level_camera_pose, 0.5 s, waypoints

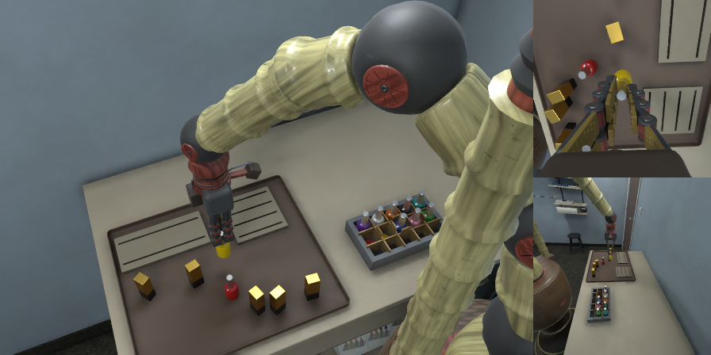R -125 860 587, -1 100 0, -38 0 93, 13. Base. Camera 1011, -3 76 65, 100 3 0
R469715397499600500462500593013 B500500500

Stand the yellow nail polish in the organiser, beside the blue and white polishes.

R495703402500600500462500593008
